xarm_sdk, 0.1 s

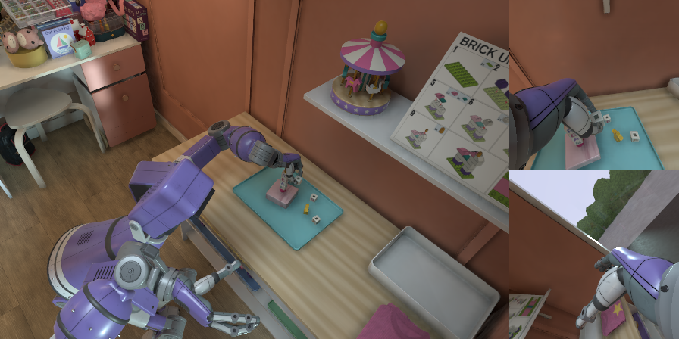R 445 -263 1229, 90 44 -6, 43 -90 -10, 96, tips 15 -12 123, 21 106 124, 4 106 125, -13 107 122. L 575 318 938, 40 -14 -91, -47 -88 -7, 9, tips 15 -28 124, 15 -62 125, 7 -44 63, -10 -43 56. Base. Camera 467 -566 1922, -4 68 -74, 99 11 5
right.set_servo_cartesian([444.5, -262.8, 1229.5, -119.9, -83.1, -34.3])
right.set_gripper_position(850)
right.move_thumb(14.9, -12.0, 123.1)
right.move_index(21.1, 105.6, 124.2)
right.move_middle(3.9, 106.3, 125.3)
right.move_ring(-12.6, 106.7, 121.6)
left.set_servo_cartesian([574.6, 318.3, 938.4, -175.6, -24.4, -29.7])
left.set_gripper_position(84)
left.move_thumb(15.1, -28.4, 124.1)
left.move_index(15.4, -61.7, 125.1)
left.move_middle(6.8, -44.2, 63.0)
left.move_ring(-9.9, -42.7, 55.7)
base.move(0.0, 0.0, 0.0)

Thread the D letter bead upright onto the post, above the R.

right.set_servo_cartesian([444.5, -262.8, 1229.4, -120.2, -83.1, -34.0])
left.set_servo_cartesian([548.3, 349.9, 966.4, -175.4, -23.9, -29.4])
left.set_gripper_position(0)
left.move_thumb(17.3, -47.8, 118.2)
left.move_index(18.5, -43.5, 118.7)
left.move_middle(6.8, -44.6, 62.8)
left.move_ring(-9.9, -41.9, 56.4)
